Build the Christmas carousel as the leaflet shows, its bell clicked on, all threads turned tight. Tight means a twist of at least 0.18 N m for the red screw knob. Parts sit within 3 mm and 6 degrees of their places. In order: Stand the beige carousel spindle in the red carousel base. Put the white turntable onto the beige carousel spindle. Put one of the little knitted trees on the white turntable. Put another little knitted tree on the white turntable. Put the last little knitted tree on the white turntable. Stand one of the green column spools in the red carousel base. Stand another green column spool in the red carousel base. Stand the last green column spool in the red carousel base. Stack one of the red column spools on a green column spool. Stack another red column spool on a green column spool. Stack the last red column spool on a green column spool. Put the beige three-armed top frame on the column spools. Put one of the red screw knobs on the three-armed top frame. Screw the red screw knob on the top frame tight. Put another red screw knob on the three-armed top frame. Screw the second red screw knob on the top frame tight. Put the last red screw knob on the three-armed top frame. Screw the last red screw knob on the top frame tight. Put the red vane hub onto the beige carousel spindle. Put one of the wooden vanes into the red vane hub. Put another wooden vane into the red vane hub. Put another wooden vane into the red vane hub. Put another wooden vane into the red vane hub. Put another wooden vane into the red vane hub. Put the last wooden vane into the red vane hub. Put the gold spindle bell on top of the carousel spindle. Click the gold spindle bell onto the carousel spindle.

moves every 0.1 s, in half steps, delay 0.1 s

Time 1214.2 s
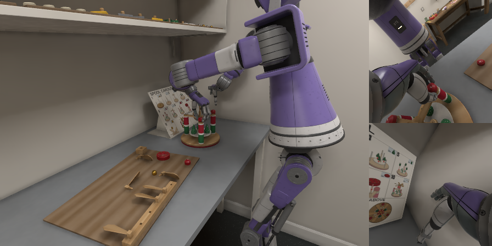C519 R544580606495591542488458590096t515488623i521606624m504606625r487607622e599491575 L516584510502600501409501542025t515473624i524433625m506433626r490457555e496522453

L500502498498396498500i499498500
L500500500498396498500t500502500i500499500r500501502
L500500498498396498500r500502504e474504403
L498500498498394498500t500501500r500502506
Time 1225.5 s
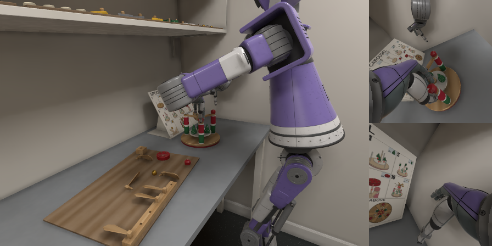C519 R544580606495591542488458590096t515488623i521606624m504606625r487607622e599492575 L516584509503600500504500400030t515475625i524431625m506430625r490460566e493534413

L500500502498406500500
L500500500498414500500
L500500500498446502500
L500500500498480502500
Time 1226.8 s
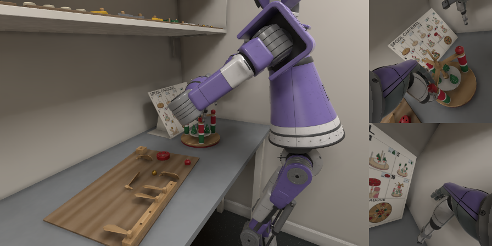C519 R544580606495591542488458590096t515488623i521606624m504606625r487607622e599492575 L516584510502600501552499414024t515473625i524435626m506434626r490460566e497543418

L500502498502590500500t501484495i499506498m500505497r500500497
L498500498502602500500t500486496r500500497e465432478
L498500500504600500500t500485495i499507497m500507497r500500497e460412507
L496500502504594500500t500484495m500508497r500500497e466414526
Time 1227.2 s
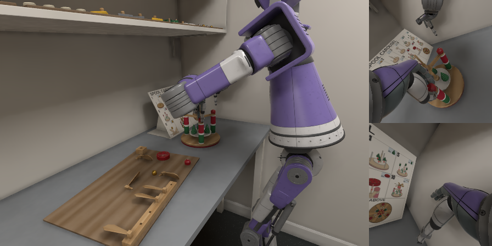C519 R544580606495591542488458590096t515488623i521606624m504606625r487607622e599491575 L516584509502600499489500401020t516470624i524436625m506433625r490460563e490529415

L496498502502584500500t500482495i499508498r500500497
L496498502502584500500t499480494i498509498m499509497r500500497
L498498504502592498500t499479493i498510497m499510496r500499497
L498498504504602498500t498482494i498509497m500509497
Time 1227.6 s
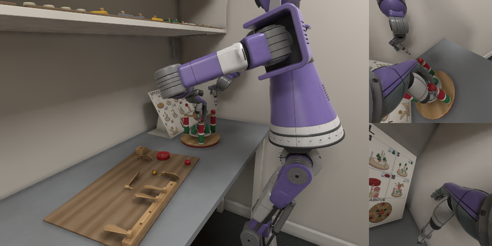C519 R544580606495591542488458590096t515488623i521606624m504606625r487607622e598492575 L516584509501600500430501428020t517469624i524436625m506434625r490460559e488524424

L500500504504606500500t498485495i499508497m500508497r500499498
L502500504502608500500t497487496i499507498m500507498r500499499e520494601
L502498504502608500500t497487496i499506498m500506498
L504498504502608502500t497487496r500499499
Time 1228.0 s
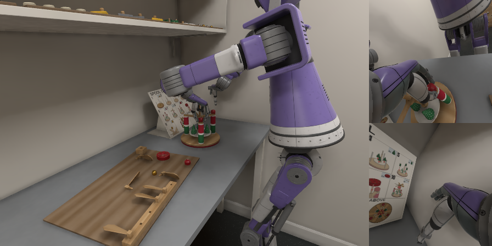C519 R544580606495591542488458590096t515488623i521606624m504606625r487607622e598492575 L515584509502600501400502500020t517470624i523436625m506434625r490458557e492524444

L504498504502612502500t497488496r499499499e542480597
L504498504500604502500
L504498502500566500500
L502498500498524500500t497487496m500507497
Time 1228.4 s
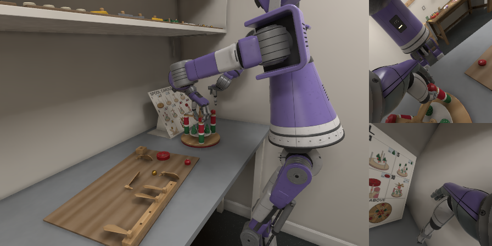C519 R544580606495591542488458590096t515488623i521606624m504606625r487607622e598491575 L516584510503600501427501569021t517470624i523435625m506434625r489457556e500521459

L500498500t497486496i499507498
Lt497484495i499509498m500509497
L500498500500498500500t498488497i499507499m500507498
L500498500500490500500t500496499i500502499m500502499
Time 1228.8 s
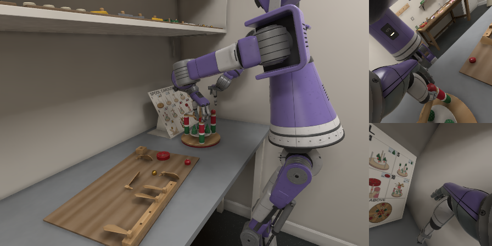C519 R544580606495591542488458590096t515488623i521606624m504606625r487607622e599491575 L516584510503600500431501572020t516470624i523436625m506433625r489457556e500521460

L500500500500476500500t500501500i500499500m500499500
L500500500500444500500t501501500i500498500e478506463
L502500500498412500500t501502500i500498500m500499500
L500500500498398498500i499498500m500499500
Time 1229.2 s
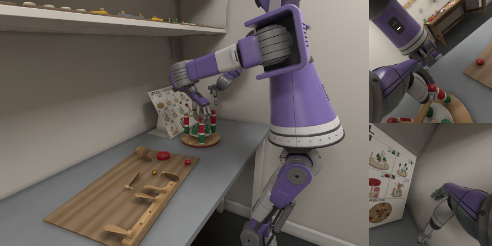C519 R544580606495591542488458590096t515488623i521606624m504606625r487607622e599492575 L516584510502600501412501547024t516471624i524433625m506431625r489457556e496522452

L500500500498396498500e466512408
L500500500498396498500t500501500
L502500500498402498500i500501499
L500500498500440498500
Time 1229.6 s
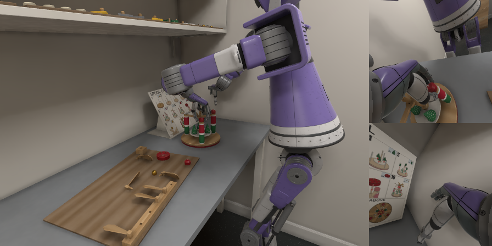C519 R544580606495591542488458590096t515488623i521606624m504606625r487607622e599492575 L516584510502600500404502472027t516473624i523431625m506431625r489457556e490524432

L500498498502478498500
Le498494496
hold
hold
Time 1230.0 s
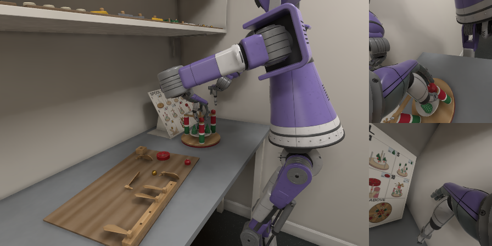C519 R544580606495591542488458590096t515488623i521606624m504606625r487607622e599491575 L516584510502600501411502455027t516473624i523432624m506431625r489457556e489524429

hold
hold
L502502500
hold
L502500500
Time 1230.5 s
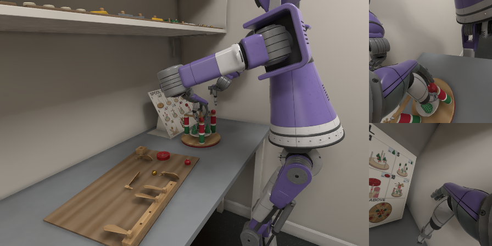C519 R544580606495591542488458590096t515488623i521606624m504606625r487607622e598491575 L516584510503600501411503455027t516473624i523432624m506431625r489457556e489524429

hold
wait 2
Lt499496500i500502501m500505500r501503510
Li500508501
Lt499501500i500508501m500505500
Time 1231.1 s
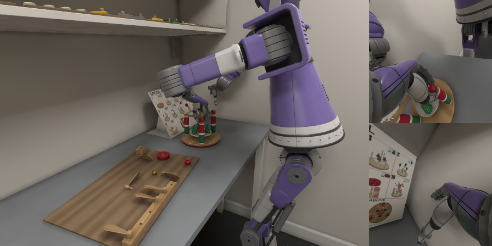C519 R544580606495591542488458590096t515488623i521606624m504606625r487607622e598491575 L516584510502600501411503455025t516473624i523433625m506433626r490460561e489524429

Lt499499500i500499500m500501500
Lt500488497i499502498m500505498r500499500
Lt502476493i499507497m500509496r500500497
Lt503471489i498513495m499513494
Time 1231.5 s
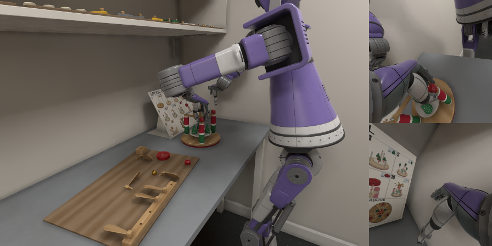C519 R544580606495591542488458590096t515488623i521606624m504606625r487607622e598491575 L517584510502600501411503455022t516472624i523435625m506435626r490460565e489524429

Lt501480494i499509497m499510496r500500497
L502500502500510500500t501482494r500500497
L502500502500530500500m500509496
L500500502502544500500t501480493r500500497
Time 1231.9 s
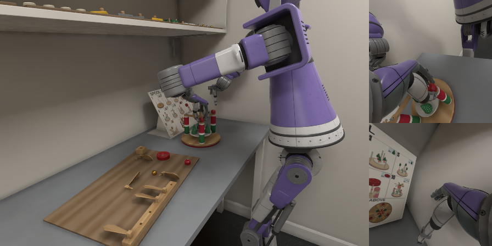C519 R544580606495591542488458590096t515488623i521606624m504606625r487607622e598491575 L516584510502600501408502460020t516470624i524436625m506435625r490460561e490524432

L500500502502548500500t501477492i498510497m500510496r500499497
L502500500500550500500t500475490i498512496m500512495
L502500500500550502500t500474490r500499498
L502500500500548502500r500499498e511490545
